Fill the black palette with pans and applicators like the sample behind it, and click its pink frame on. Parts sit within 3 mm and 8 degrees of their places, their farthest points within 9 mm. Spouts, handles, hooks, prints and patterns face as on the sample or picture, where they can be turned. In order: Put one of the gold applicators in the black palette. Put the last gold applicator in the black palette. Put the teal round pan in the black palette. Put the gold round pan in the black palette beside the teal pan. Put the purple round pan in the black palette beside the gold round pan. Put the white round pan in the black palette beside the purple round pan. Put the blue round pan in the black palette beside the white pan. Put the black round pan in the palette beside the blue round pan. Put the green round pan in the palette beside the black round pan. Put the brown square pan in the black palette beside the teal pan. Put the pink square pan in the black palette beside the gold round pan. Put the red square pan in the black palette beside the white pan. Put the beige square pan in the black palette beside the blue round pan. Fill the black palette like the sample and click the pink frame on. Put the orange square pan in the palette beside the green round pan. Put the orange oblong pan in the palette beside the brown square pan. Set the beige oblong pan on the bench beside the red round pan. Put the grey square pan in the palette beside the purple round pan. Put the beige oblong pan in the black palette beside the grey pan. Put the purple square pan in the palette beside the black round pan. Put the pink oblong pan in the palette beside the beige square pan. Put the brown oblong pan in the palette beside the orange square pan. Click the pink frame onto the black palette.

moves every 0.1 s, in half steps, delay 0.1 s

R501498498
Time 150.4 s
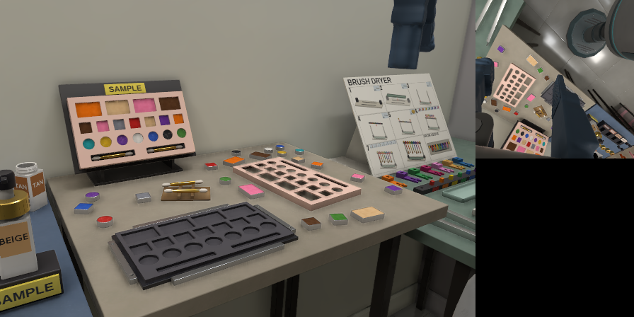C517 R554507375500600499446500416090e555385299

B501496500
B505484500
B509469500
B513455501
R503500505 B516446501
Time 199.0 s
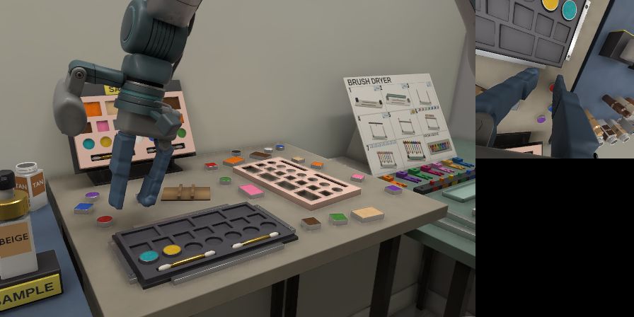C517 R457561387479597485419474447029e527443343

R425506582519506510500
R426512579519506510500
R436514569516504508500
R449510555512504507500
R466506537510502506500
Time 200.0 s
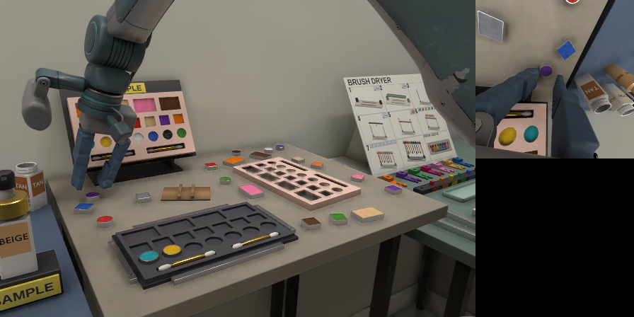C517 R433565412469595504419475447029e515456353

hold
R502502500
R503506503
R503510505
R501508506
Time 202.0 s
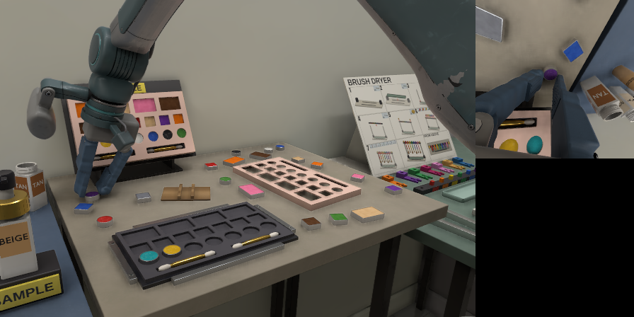C517 R433569414468595504419475447021e514458355

R501490498
R503482495
R511472487500496500500
R525466476500492500500
R549466455500486500500
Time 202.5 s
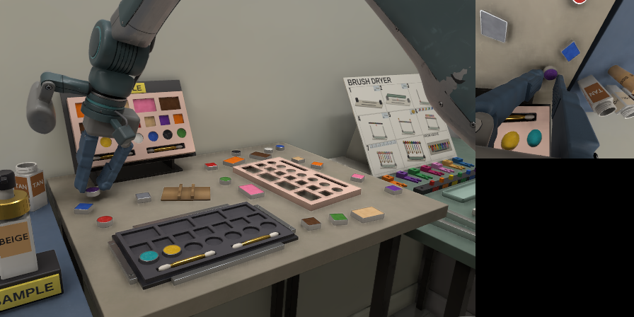C517 R434566413468595503420475446021e515456354

R570472438500480500500
R581482427500476500500
R583492425500476500500
R581498425500476498500
R581500425498476499500
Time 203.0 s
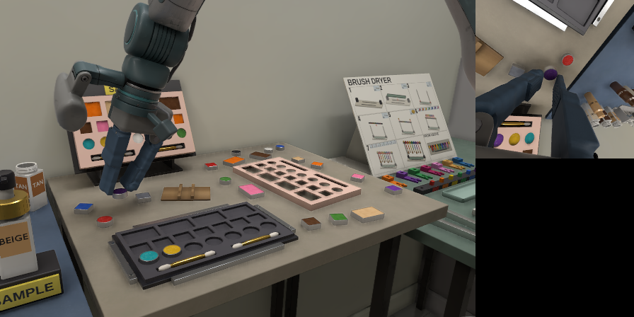C517 R452561397467594498431475432021e527444345

R581498425498476499500
R583500425500476498500
R583504425500476498500
R579510428500476498500
R570512438500478498500
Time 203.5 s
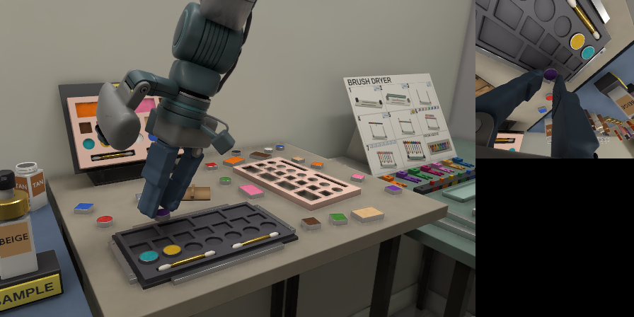C517 R473562379468594492447475419021e539435334

R554510450500482498500
R537508467498488499500
R524504478
R512502489
R505500495500498500500
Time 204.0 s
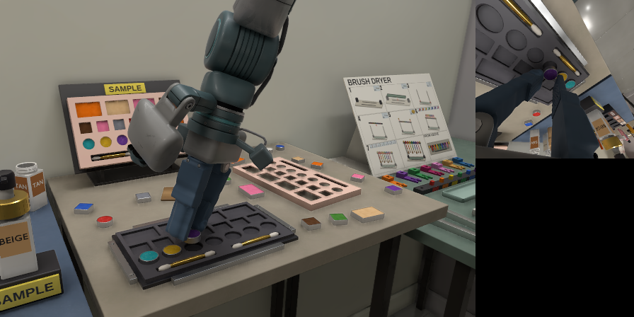C517 R484564369470595487456474414021e545432329

hold
hold
R500502500
R502506500
R502510500
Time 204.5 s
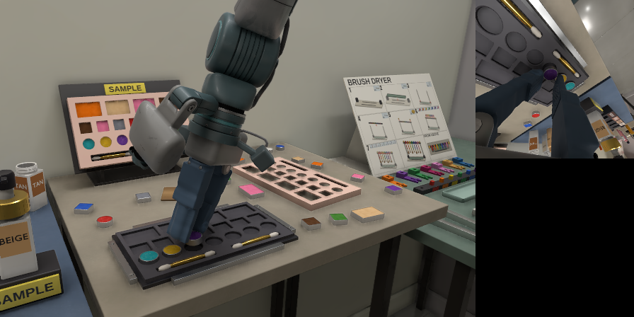C517 R484565369470595487457474414021e545432330

R501510498
R500508498
R500504498
hold
hold
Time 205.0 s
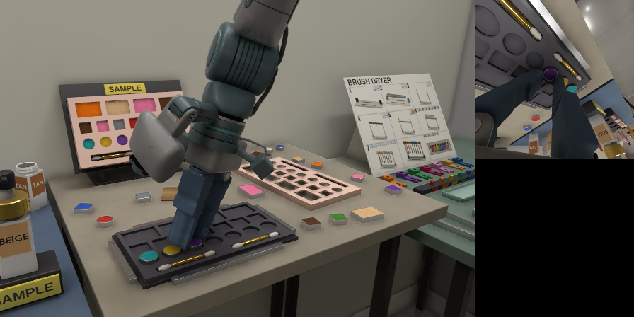C517 R484567369470595487457474414021e544433331

R502498500
hold
R502498500500500500510
R501498498500500500504
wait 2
R502498500
R502494500
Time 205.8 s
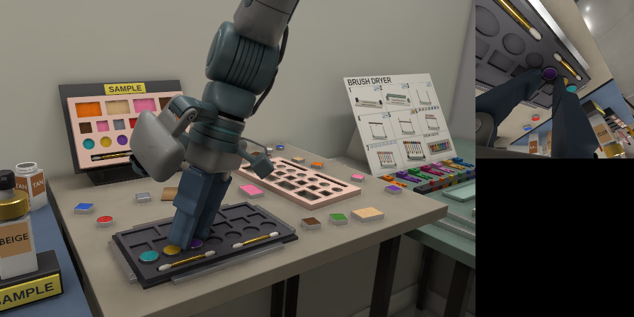C517 R484567369470595487457474414024e544433331

R502486501500500500505
R505474511500496498500
R510468526497488497500
R519474553496476493500
R529484577495468487500
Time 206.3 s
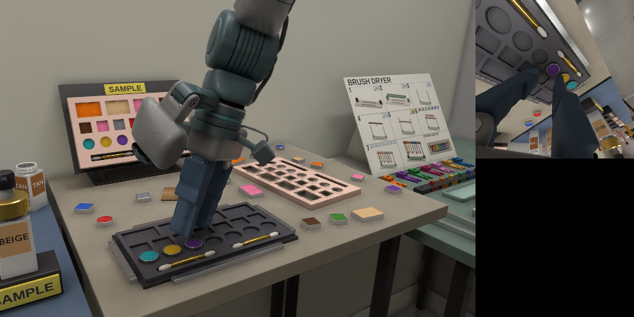C517 R485563372472595485459474412029e545433331

R532492591494464483500
R535496595496462482500
R534498593496462484500
R534498593498462484500
R534498591500462482500
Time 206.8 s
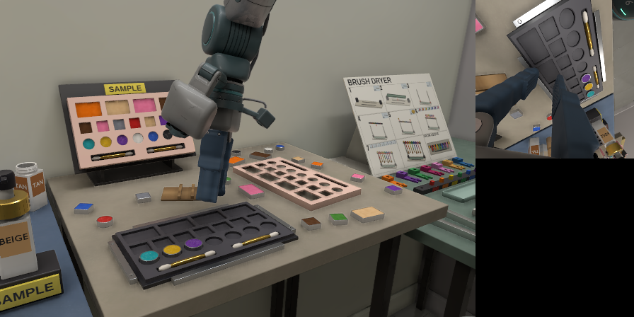C517 R492561394490596475485473405029e540440347

R532498591502460481500
R532498591502460483500
R532498591502462483500
R534498591504462483500
R532500591506462482500
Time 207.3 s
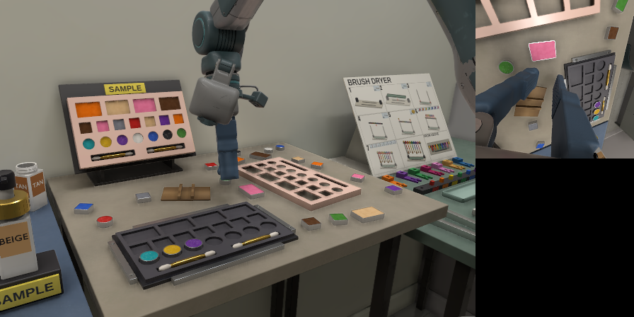C517 R501561418513596475514473405029e534451362

R532500591508462484500
R532498591508462484500
R534496591509460486500
R532498591511460485500
R532498591513460485500
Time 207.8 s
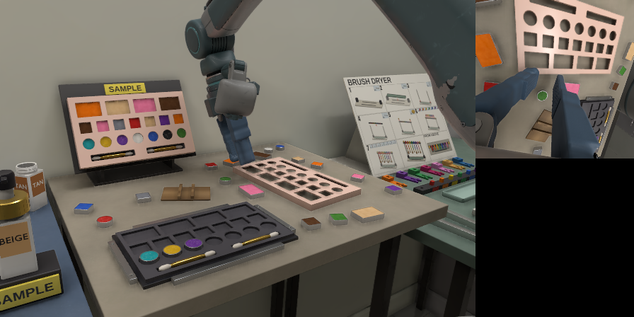C517 R509561442533594487541473413029e530463373

R530498592513460485500
R532498591513462487500
R532498591514462489500
R532498593516460490500
R532498593516460490500
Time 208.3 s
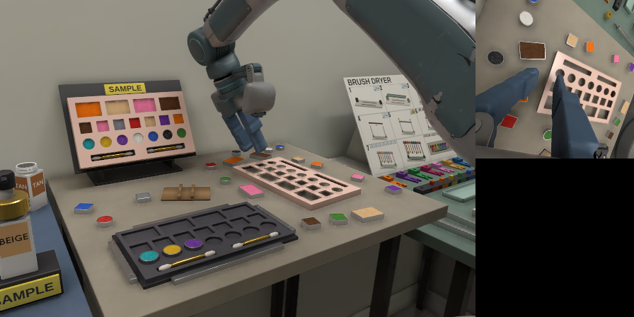C517 R517561466545589508564475428029e529471380

R530500592516460490500
R529504590517462492500
R525506578517466494500
R521506561514472497500
R513506538510480498500
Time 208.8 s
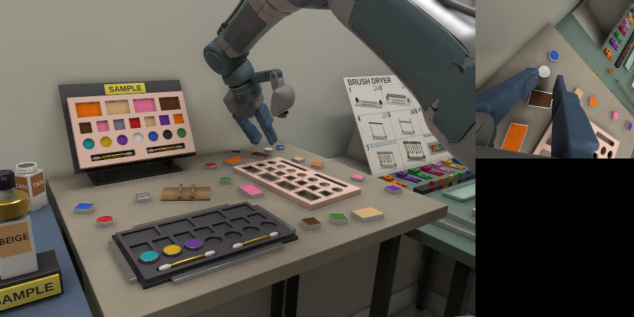C517 R525562489544583533583476449029e532476385

R506504523506488499500
R500502510504494499500
R500498502
hold
hold
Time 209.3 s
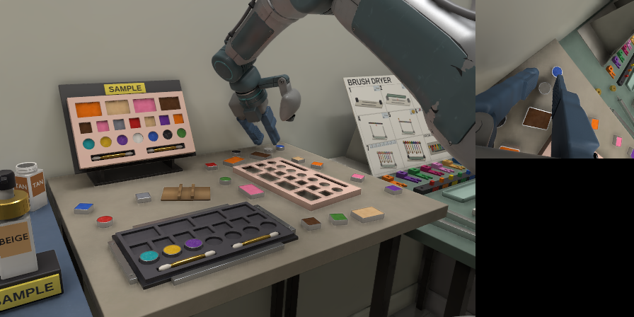C517 R527564496542581541587477457029e534477386

hold
hold
hold
R501496496
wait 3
R501506496
R501512496
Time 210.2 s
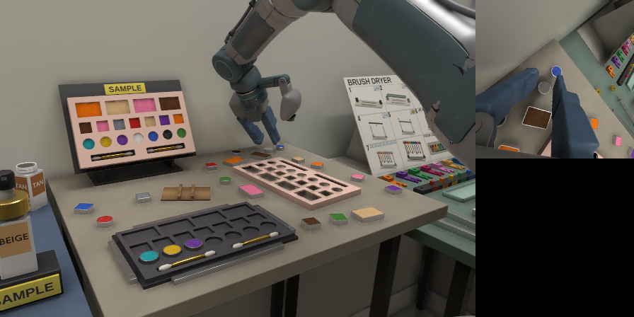C517 R527564495542581541587477456029e534477386

R501516498
R501510498
R501506498
R501502496
hold
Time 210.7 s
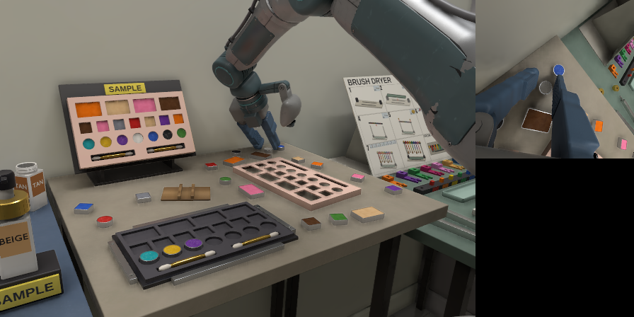C517 R527567495542581541587477456029e533478386

hold
R501496498
R501496498500500500489
hold
hold
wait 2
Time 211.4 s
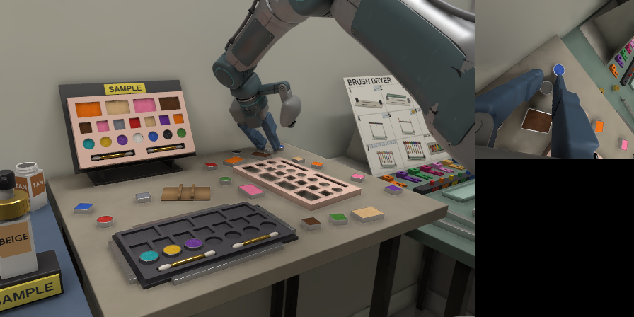C517 R527568495542581541587477456021e533478387

hold
R501498498500500502496
hold
hold
hold
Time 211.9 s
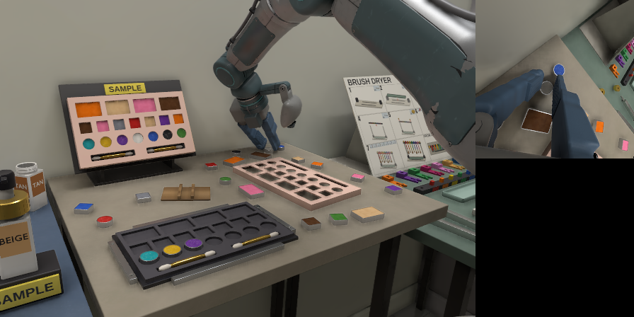C517 R527568495541581541587478456021e534478387

R499490496
R501480494
R498470482502502500500
R493466463502504500500
R483470428500508500500
R476478397500512500500
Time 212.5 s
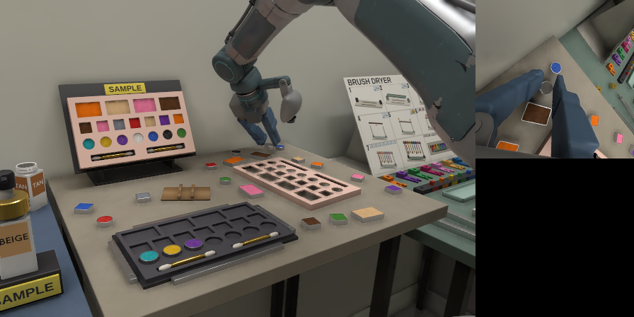C517 R527563492542581541587478455021e534473384

R474488381500516498500
R473496379498516499500
R474500381496516501500
R475498378498516500500
R475496378498516500500
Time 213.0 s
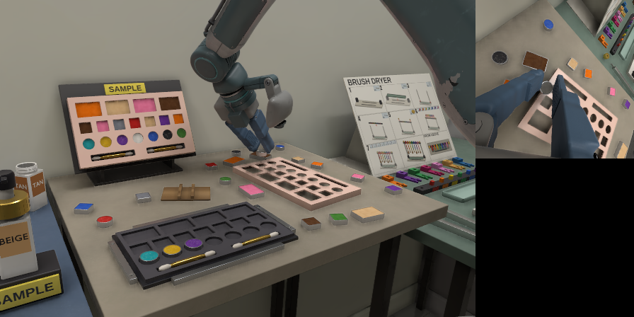C517 R520561465546581537581478446021e530459369

R473498379498516500500
R471500379498516500500
R473500379498516500500
R473498379498516500500
R473498379498516500500
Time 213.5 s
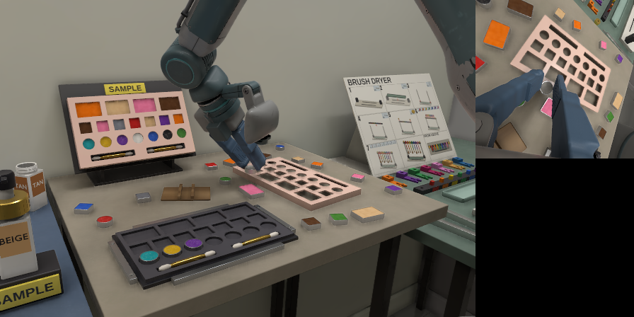C517 R513561435550581531573479436021e527450355

R471498379498516500500
R471498379498516500500
R473498379498516500500
R473498379496516501500
R473498379498516500500
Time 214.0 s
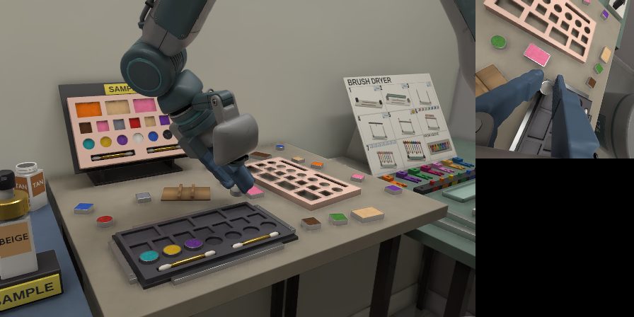C517 R507561405554581524564479427021e525444342

R472500383498516500500
R476504399498514500500
R483508420496510501500
R489508445498508500500
R494506465
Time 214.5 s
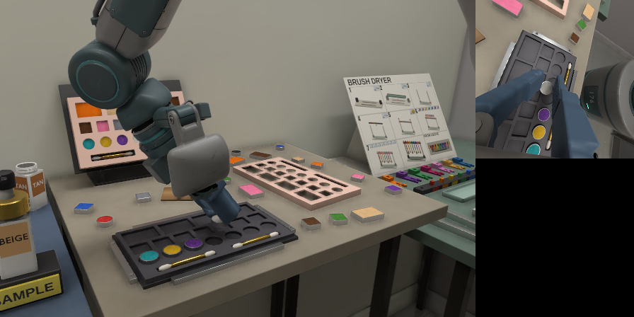C517 R501562379556581517556479420021e522441332

R496502482
hold
hold
hold
hold
hold
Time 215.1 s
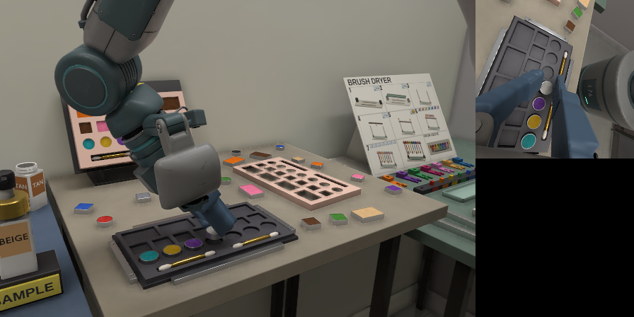C517 R500563374556581516554478419021e521442331

R502498501
hold
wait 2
R500504500
R500508500500502500500
R500510500
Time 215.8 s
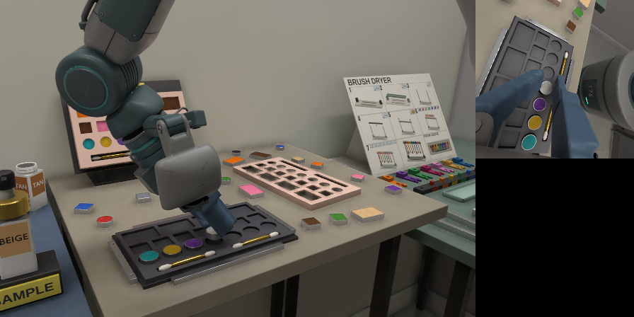C517 R500563374556581516554478419021e521442331

R502510500
R502508500
R501504498
R502502500
hold
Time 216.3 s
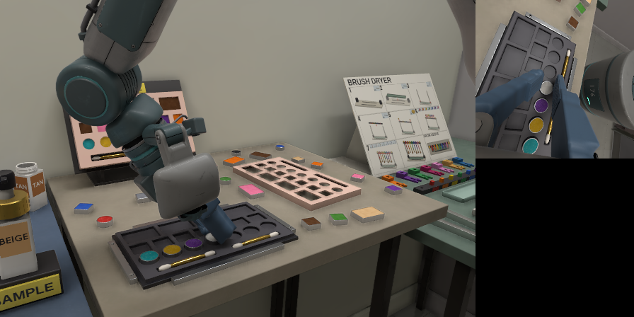C517 R499566374556581515553478418021e519443332

hold
R502498500500500500510
R502498500500500500504
hold
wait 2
R502492500
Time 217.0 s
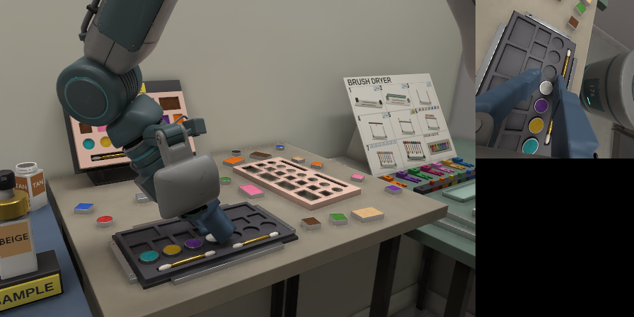C517 R500566374556581515553478418025e519443332

R502484501500500500504
R505474513500496500500
R510472533500494500500
R520480567500488500500
R529492596500484500500
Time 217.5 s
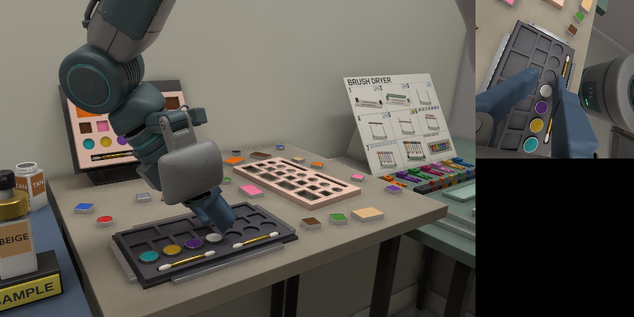C517 R500562377556581516555478420029e522442332

R533498611500480500500
R533498613502480500500
R533498613502478500500
R533496613502478501500
R533496613502480500500
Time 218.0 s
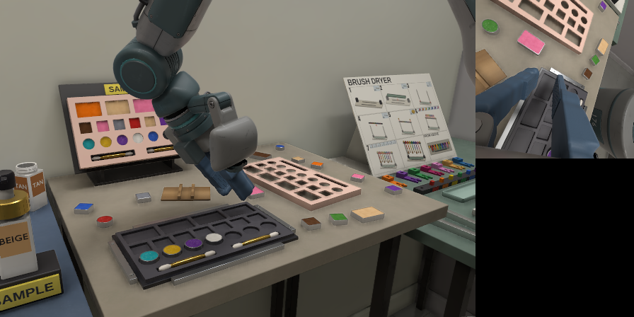C517 R507561404553581524567477429029e525443342

R533498613502480500500
R531498614502478500500
R533498613502478500500
R533496611504478499500
R531498612504480499500
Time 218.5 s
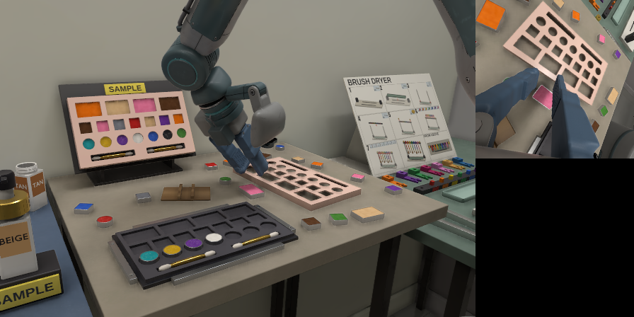C517 R515561433548582533578477442029e529447353

R531496612502480501500
R531496614502478500500
R533496613502478500500
R531498612502478500500
R531498612502480501500
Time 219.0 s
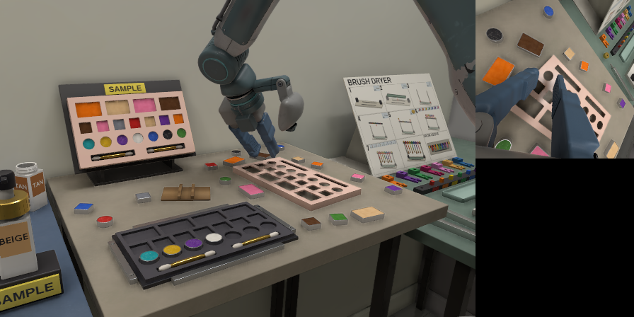C517 R523561462542581541587477457029e534454366

R531496612504480501500
R531500614504478499500
R530504610502478500500
R526508594502482500500
R520506575502486501500
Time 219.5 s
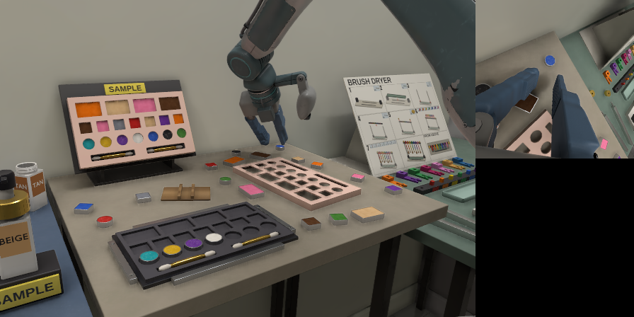C517 R531562491534581547593477473029e539466380

R512504551502490501500
R507502529502494500500
R503500512502496500500
R500500502
hold
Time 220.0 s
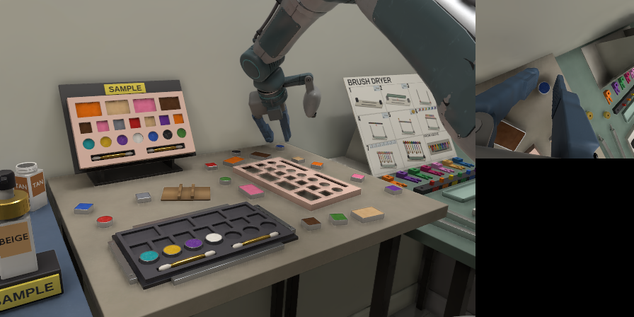C517 R534564504530581550595477480029e541474387

hold
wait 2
R499496496
R499494494
hold
hold
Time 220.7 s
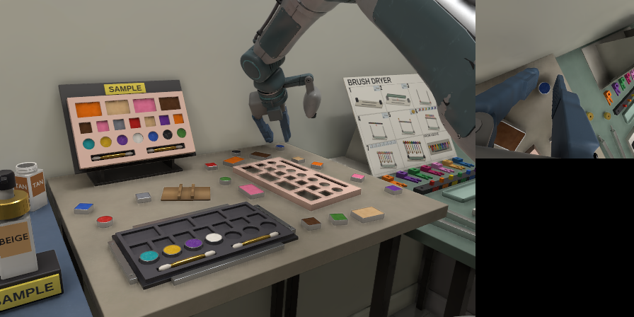C517 R534564503530581551595477480029e541473386

hold
R501506498
R503514497
R503516497
R503510497
R501504496
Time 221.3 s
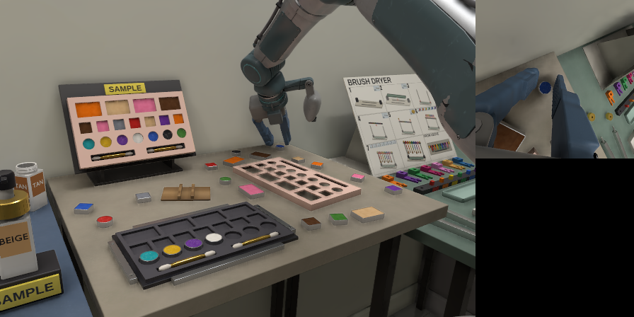C517 R535567503530581550595477480029e541474387

R501502496
hold
hold
R501496498502500500489
hold
